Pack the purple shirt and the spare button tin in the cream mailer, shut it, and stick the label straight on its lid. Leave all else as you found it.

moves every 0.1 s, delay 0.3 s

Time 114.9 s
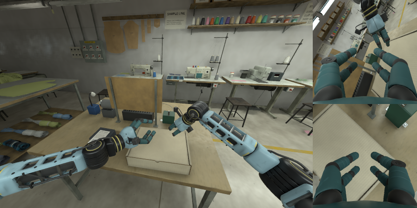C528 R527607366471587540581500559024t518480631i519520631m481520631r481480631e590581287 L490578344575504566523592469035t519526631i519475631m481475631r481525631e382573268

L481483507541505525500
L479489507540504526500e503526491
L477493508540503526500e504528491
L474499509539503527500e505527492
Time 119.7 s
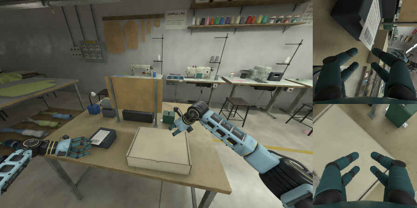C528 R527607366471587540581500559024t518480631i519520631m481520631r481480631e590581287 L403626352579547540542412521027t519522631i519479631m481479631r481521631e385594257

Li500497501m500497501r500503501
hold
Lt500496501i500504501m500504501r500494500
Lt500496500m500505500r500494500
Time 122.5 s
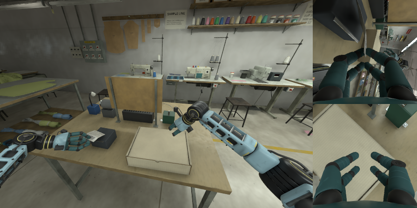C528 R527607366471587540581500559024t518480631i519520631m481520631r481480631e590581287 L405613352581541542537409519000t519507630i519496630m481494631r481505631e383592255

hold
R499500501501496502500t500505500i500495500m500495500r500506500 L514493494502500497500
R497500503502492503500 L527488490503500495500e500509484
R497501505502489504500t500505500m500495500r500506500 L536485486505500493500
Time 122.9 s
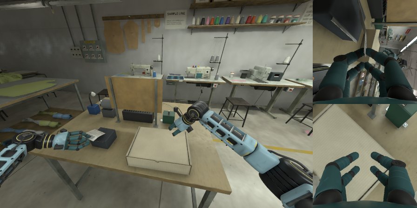C528 R527607366471587540581500559024t518480631i519520631m481520631r481480631e590581287 L405612352581541542536409518000t519507630i519496630m481494631r481505631e383592255

R497501505503489504500t500505500i500495500m500495500r500506500 L539485485505500493500
R497501505503489504500t500505500m500495500r500506500 L540486486505501494500
R496501504503489504500t500505500i500496500m500495500r500506500 L540487487504502495500
R497501503503489504500t500505500i500495500m500495500r500506500 L540489487504502495500
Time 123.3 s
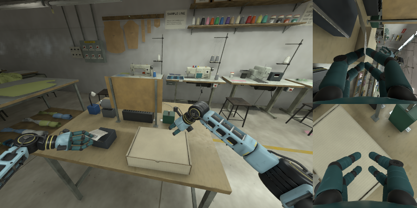C528 R526607368464585539575501567013t518486631i519515631m481514631r481486631e590582287 L415608349583534544531406515000t519507630i519496630m481494631r481505631e383594249

R497500503502489504500t500505500m500495500r500506500 L541491488504502495500
R498500503502490504500t500505500i500495500m500495500 L542492488504502496500
R498500503502490504500i500495500m500495500 L542493489503503496500
R498500502503490503500i500495500 L543494490502503497500
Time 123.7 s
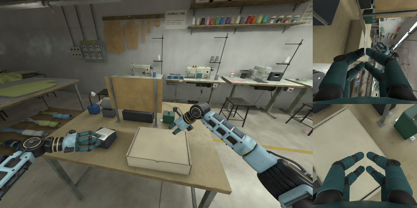C528 R524608369457582536567502574002t518492631i519510631m481509631r481493631e589582287 L426605345585529544527404511000t519507630i519496630m481494631r481505631e383597245

R497500502503490503500t500507497i500491496m500489495r500511495 L543495491502503497500
R497500502503490503500t500504498i500495498m500494497r500507497 L544496492501502497500
R498500501502490504500r500506497 L545497492501502497500
R498500501502490504500t500504499i500495498r500507497 L546498493500502497500
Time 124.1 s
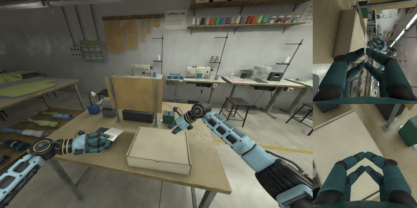C528 R523608370450580533558503582000t518494632i519507632m481507632r481494632e588583287 L440603342587524542523403507000t519507630i519496630m481494631r481505631e385600243

R499500501502490504500m500494497 L547499494499502497500
R499500501502490503500t500504498 L547500496498501497500
R499500501502490503500t500503499i500496498m500495498r500505498 L547501497498500497500
R499499500502491503500 L547502498497500497500t500485492i500520488
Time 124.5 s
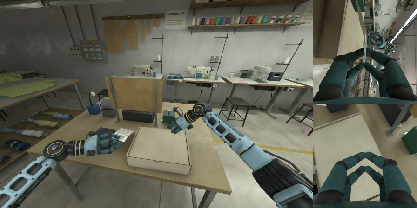C528 R522608371443577529548503588000t518495631i519507631m481507632r481494632e587583288 L454602340589521541520402506000t519507630i519496630m481494631r481505631e387602244

R499499500502491503500t500503498r500505497 L546503499496499498500
R499500499502491503500i500496498 L545503501495499498500
R499500500502491503500 L544504502495498497500
R500500500502491503500m500495497 L544504503494497497500
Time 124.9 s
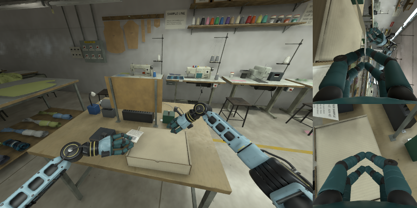C528 R521608371437574524538503592000t518495632i519508631m481507631r481494632e585583289 L469603340590519540517402509000t519507630i519496630m481494631r481505631e389604248

R500500500502491503500i500495498 L546505505493496497500e521511521
R500500499502491503500 L549506507491495497500
R500500498502491503500m500495498 L551507509490494496500
R500500498502492503500i500496498 L548507509490494496500
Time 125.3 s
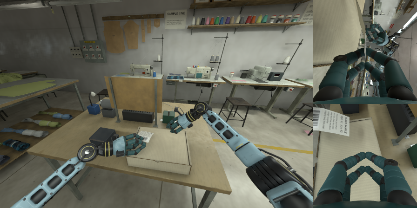C528 R521608371432571518527502596000t518495631i519508631m481507631r481494631e582583290 L485604341589519541513402516000t519507630i519496630m481494631r481505631e395607256

R500499499502493503500t500502499 L542506508491494496500
R500499499501495502500m500495498 L528504505
R500499499501497501500 L515502502497497499500
hold
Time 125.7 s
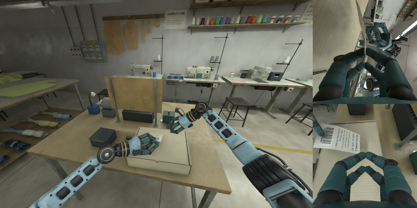C528 R521609371428569513518500598000t518495631i519508631m481507631r481494631e580582291 L501607344588519544507404527000t519507630i519496630m481494631r481505631e404611263

Rm500496498r500504498
R500499498
hold
hold
